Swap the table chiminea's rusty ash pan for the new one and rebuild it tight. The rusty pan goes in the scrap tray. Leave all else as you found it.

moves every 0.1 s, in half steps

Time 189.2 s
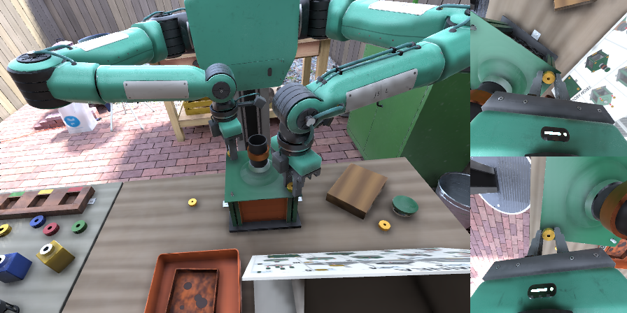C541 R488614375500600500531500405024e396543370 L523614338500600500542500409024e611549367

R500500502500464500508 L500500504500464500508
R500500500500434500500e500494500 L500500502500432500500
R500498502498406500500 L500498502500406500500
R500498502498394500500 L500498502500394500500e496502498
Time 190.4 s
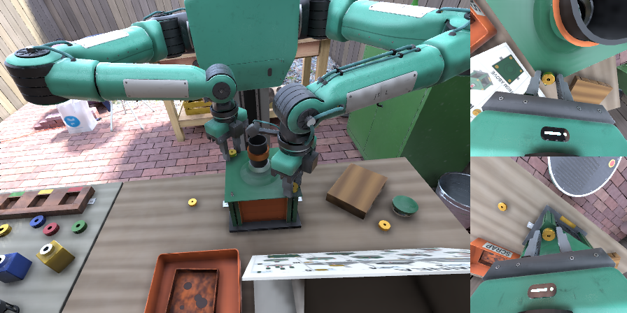C541 R488615375500600500572500569032e397541370 L523614338500600500563500578032e612551367

R500500502498392500500 L500498502500392498500
R500498502498392500500 L500498502500392498500
R500498502500392500500e500496500 L500498502500392500500e496504498
R500498502500392500500 L500498502500392500500
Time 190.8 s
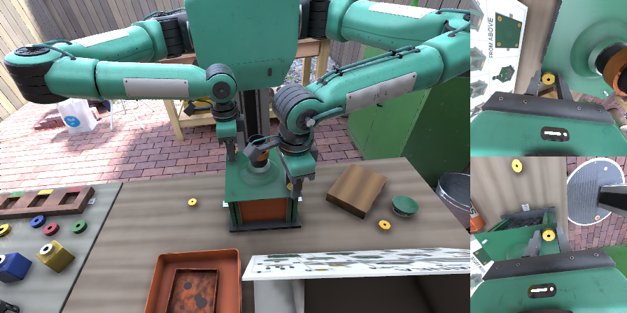C541 R488615375500600500488500599032e397540370 L523614338500600500476500597032e611551367

R500498502500392500500 L500498502500392500500
R500498502500392500500e500498500 L500500502500392500500e500502498
R500498502500392500500 L500500502500392500500
R500500502500392500500 L500498502498392498500
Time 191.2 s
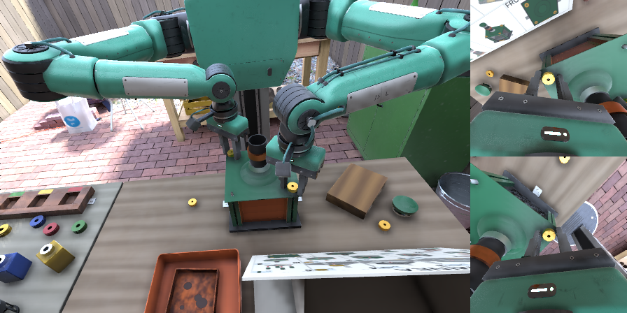C541 R488615375500600500419500559032e397539370 L523614338500600500412499548032e612551367

R500500502500392500500e502498500 L500498502500392498500
R500498502500392500500 L500498502500392500500
R500498502500394500500 L500498502498392500500e500502500
R500500502500392500500 L500498502498392500500
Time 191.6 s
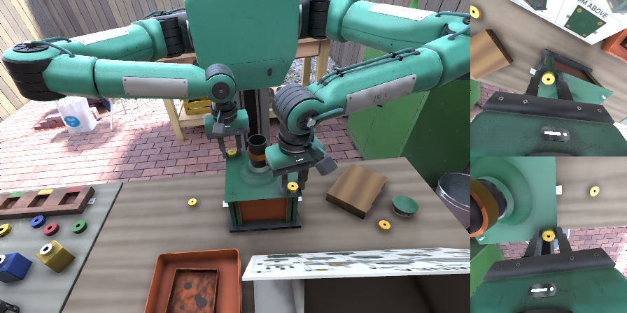C541 R488615375500600500402500481032e397539370 L523614338500600500405500469032e611552367

R500500502498390500500 L500498502500392500500e500502500
R500498502498392500500 L500500502500392500500
R500498502500392502500e506494498 L500498502500392500500
R500498502500394502500 L500498504500392500500e500504500
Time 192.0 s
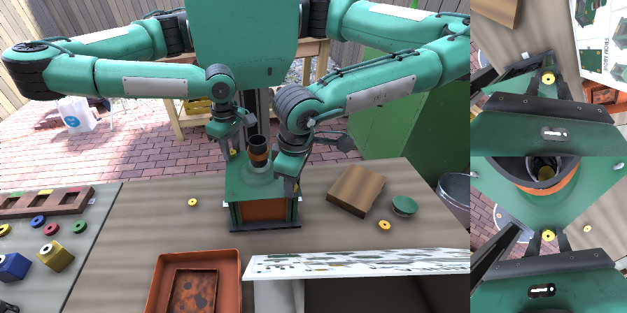C541 R487615375500600500448500415032e397538370 L523614338500600500458500409032e612553367

R502498502500400500500 L500498502500400500500
R500498502500438500500 L500498502498438500500
R500500502498478500500
hold
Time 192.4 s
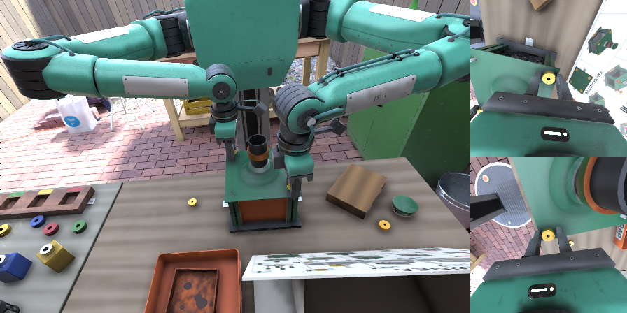C541 R488615375500600500493500400032e398538370 L523614338500600500506500400032e612554367

R500498504500500500500 L500498502500500500500
hold
R500498502500504500467 L500498502500502500468
R500498502500516500500 L500498502500516500500
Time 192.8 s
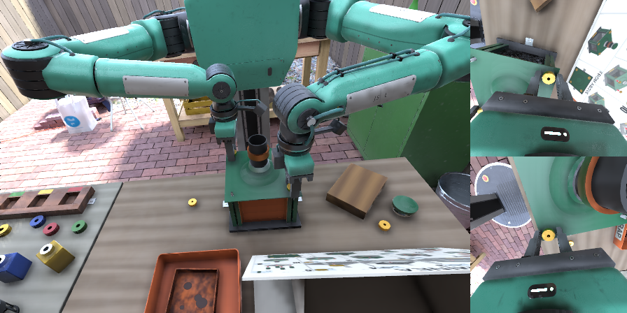C541 R488615375500600500492500400026e398538370 L523614338500600500505500400031e612554367

R498498502500534500500 L500498502500534500500
R498498502500566500500e498500502 L500498502500566500500e498494500
R498498502500594500500 L500498502500594500500
R498500502500606500500 L500498502500606500500
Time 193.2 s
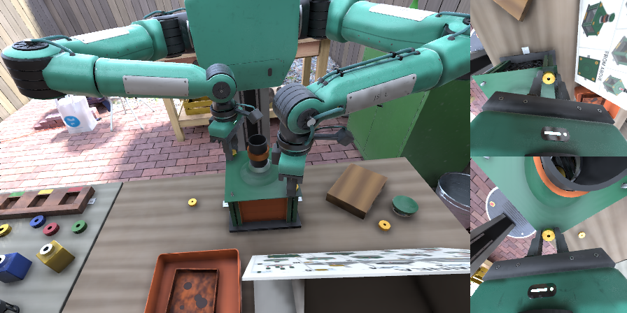C541 R488615375500600500449500414025e397538370 L523614338500600500459500409024e612553367

R498500502500610500500e498502500 L500498502500608500500e498496498
R498500502500608500500 L500498502500608500500
R498500502500608500500 L500498502500608500500
R498500502500608500500e498504500 L500498502500608500500e496496496
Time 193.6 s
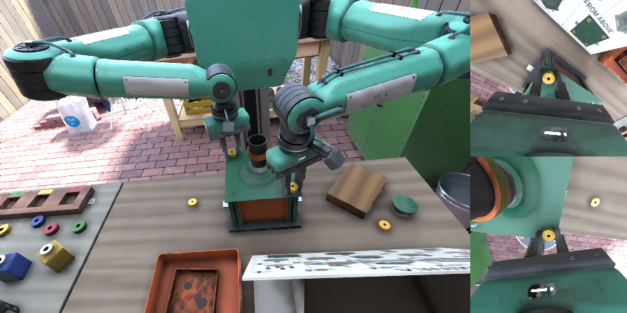C541 R488615375500600500402500480025e397539370 L523614338500600500405500468024e612553367

R498500502500608500500 L500500500500608500500
R500500502500608500500 L500500500502608500500
R500500502500608500500e498504500 L498500500502608500500e494498500
R500500502500608498500 L498500500500608500500
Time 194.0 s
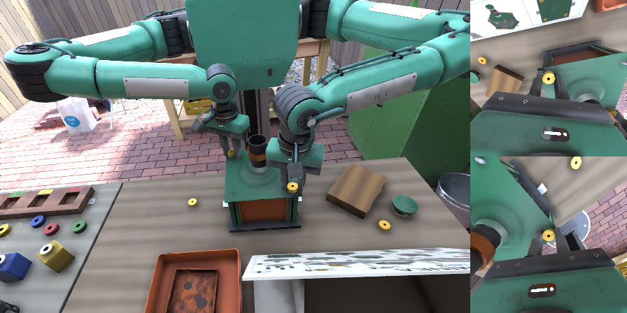C541 R488615375500600500418500558025e397539370 L523614338500600500412500547024e611551367

R500500502500608498500 L498500502500610502500
R500500502500608498500e500502500 L498500502500608502500e500500498
R500500502500610500500 L498500502500608502500
R500500502500610500500 L498500502502608502500
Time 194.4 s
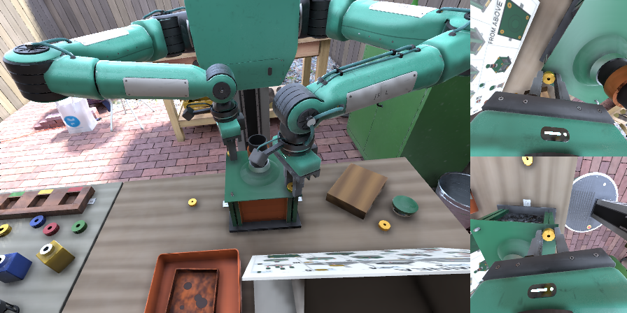C541 R488615375500600500487500599025e397540370 L523614338500600500475500597024e611551367

R500500502500608500500 L498500502502608500500e496500498
R500500500500606500500e500504500 L498500502502608500500
R500500500500608500500 L496500502502610500500
R500500500500608500500 L498500504502608500500
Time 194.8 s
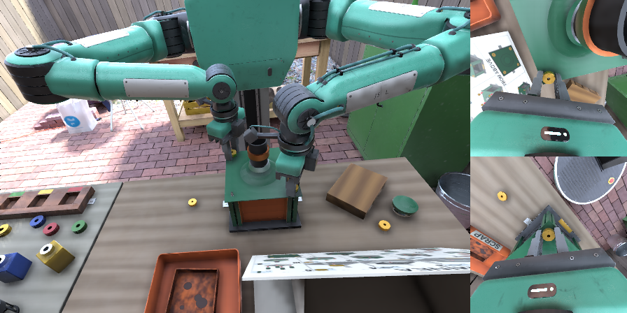C541 R488615375500600500556500583025e397541370 L523614338500600499545500589024e611550367

R500500500500608500500e498504500 L498500504502608500500e496500498
R500500500500608500500 L498500504502608500500
R498500500500608500500 L498500504502608500500
R498500500500608500500 L498500504502608500500e496496498
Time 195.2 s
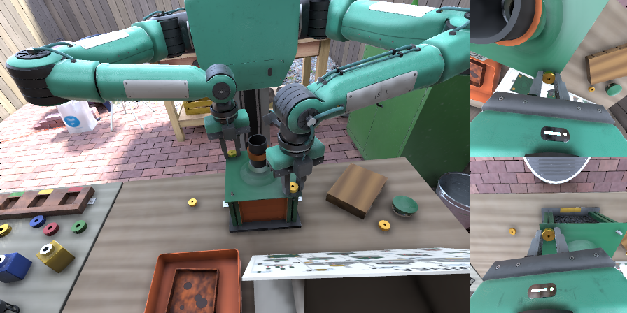C541 R488615375500600500600500506025e397542370 L523614338500600499598500518024e611550367

R498500500500608500500 L498500504502608500500
R498500500500610500500e502502500 L498500504502608500500
R498500500500610500500 L500500504502608500500
R498500500500608500500 L500500504502610500500
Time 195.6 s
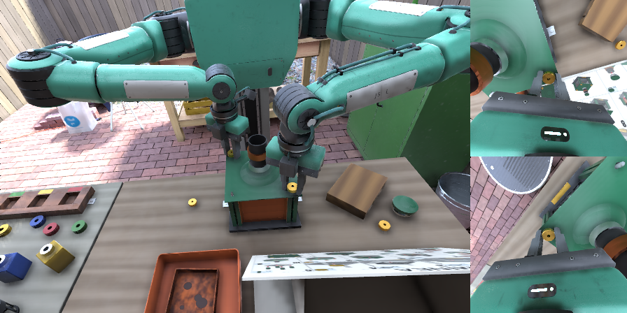C541 R488615375500600500572500431025e396543370 L523614338500600499580500440024e611550367

R498500500500600500500 L500500504502602498500e496500498
R498500500500562500500 L500500504502562498500
R498500500500522500500 L500500504502522500500
R498500500500504500500
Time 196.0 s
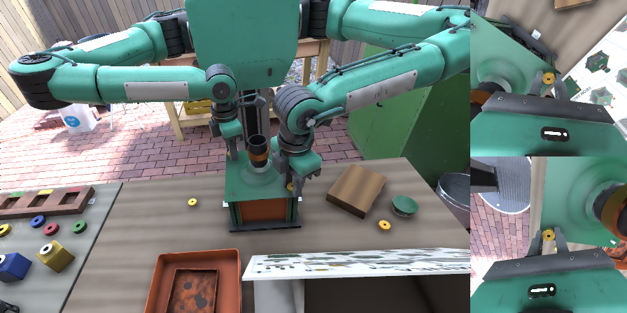C541 R488615375500600500532500405025e396544370 L523614338500600500543500410024e611549367

hold
R498500502500498500510 L500500504500496500510
R498500502500484500508 L500500504500484500508
R498500502500464500500 L500500502502466500500
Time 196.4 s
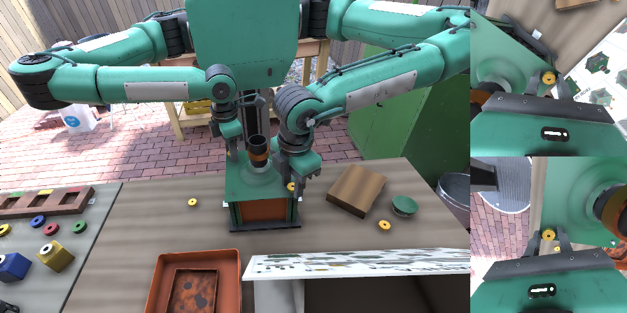C541 R487615375500600500536500407033e396544370 L523614338500600500547500412032e611550367

R500498502500434500500e500492500 L500496502500434500500
R500498502500406500500 L500498502500406500500e496496498
R502498502498394500500 L500498502500394500500
R502498502498392500500 L500498502500392498500
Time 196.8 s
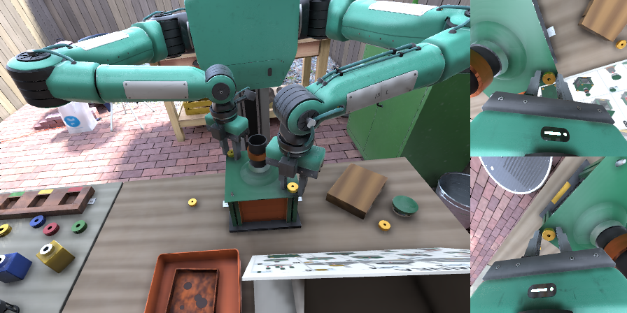C541 R487615375500600500578500438033e396543370 L523614338500600500585500447032e611549367

R500498502500392500500e500496500 L500498502500390498500
R500498500500392500500 L500498502498390500500
R500498502500392500500 L500498502498392500500e500504500
R500500504500392500500 L500498502500392500500
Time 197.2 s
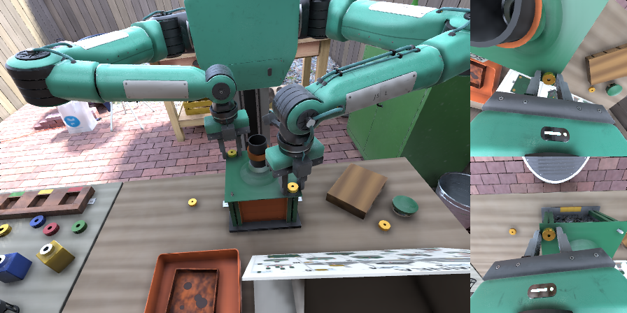C541 R487615375500600500597500525033e397542370 L523614338500600500593500537032e611550367

R500500502500392500500e500494500 L500498502500392500500e496500498
R500500502500392500500 L500500502500394498500
R500498502498392500500 L500498502500392498500
R500498502500392500500e500496500 L500498502500392500500e498502500
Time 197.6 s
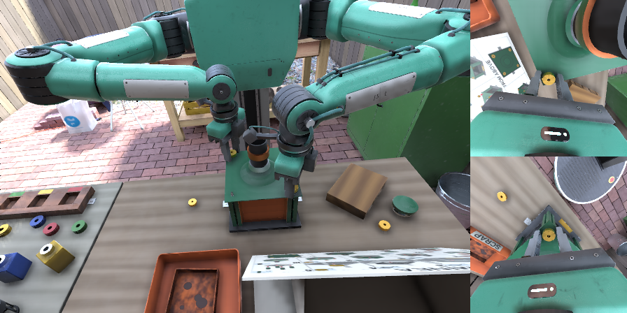C541 R488615375500600500547500588033e397541370 L523614338500600500536500593032e611551367

R500498502500392500500 L500498502500392500500
R500498502500392500500 L502498502500392500500
R500498502500392500500e500496500 L500498502500392500500
R500498502500392500500 L500498502500392498500
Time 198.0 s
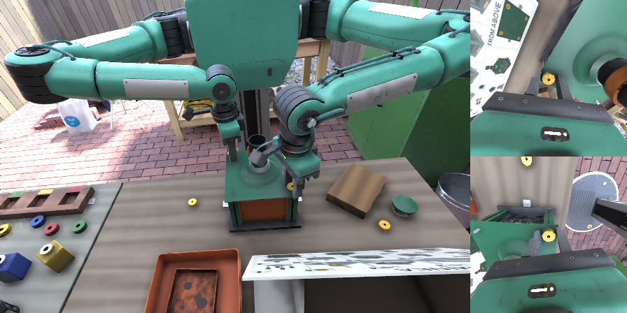C541 R487615375500600500468500595033e397540370 L523614338500600500456499590032e612552367

R500498502500392500500 L500498502500392498500e496498498
R500500502500394500500 L500500502498394500500
R500498502500392500500e500496500 L500498502498392500500
R500498502500390500500 L500498502500390500500
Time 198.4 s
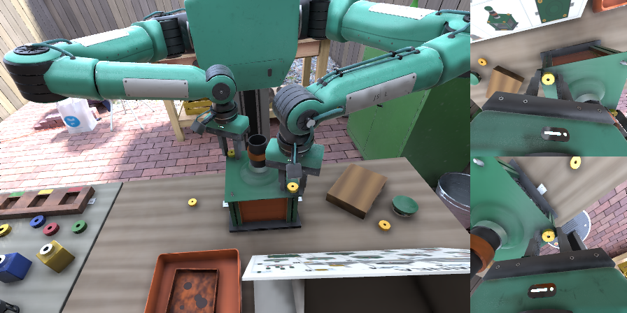C541 R487615375500600500409500540033e397539370 L523614338500600500404500529032e611552367

R500498502500394500500 L500498502500394500500
R500500502500392500500e502496500 L500500502500392500500e498504500
R500500502500392500500 L500498502500392500500
R500498502500392500500 L500498502500392500500
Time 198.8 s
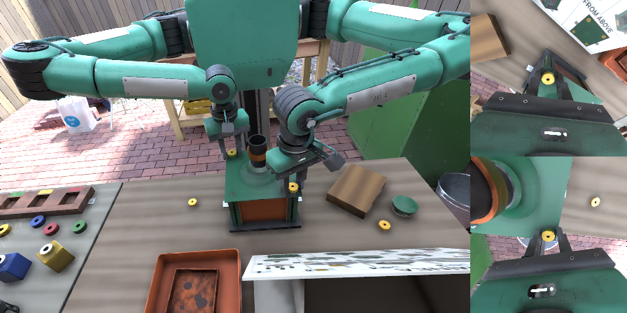C541 R487615375500600500408500461033e397538370 L523614338500600500413500450032e611553367

R500498502500392500500e502498500 L500498502500392498500e498502500
R500498502498392500500 L500498502500392498500
R500498502498392500500 L500498502498392500500
R500498502500400500500e502498500 L500498502498398500500e500504500
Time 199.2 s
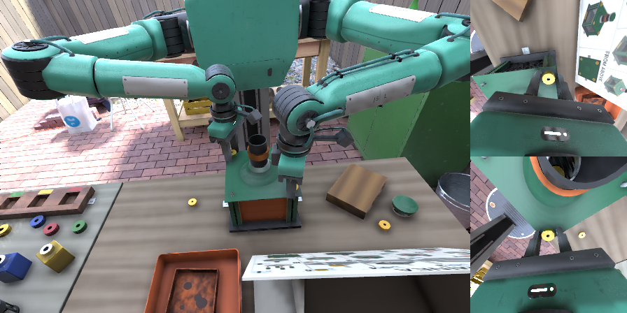C541 R487615375500600500466500406033e397538370 L523614338500600500478500402032e611554367

R500500502500438500500 L500498504500438500500
L500498504500478500500
R500498502500496500500 L500498502
hold
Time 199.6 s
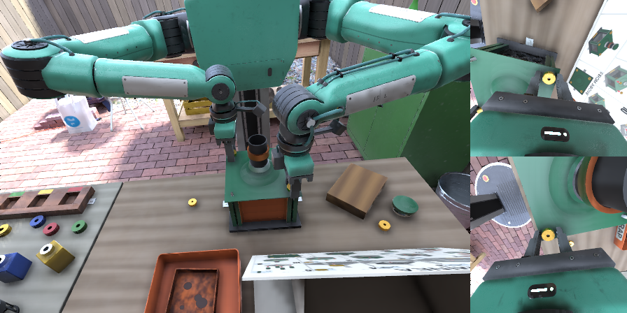C541 R487615375500600500494500400033e397538370 L523614338500600500506500400032e612553367

hold
R502498502498516500467 L500498502500516500468
R502498502500538500500 L500498502500536500500
R502498502500568500500 L500498502500566500500
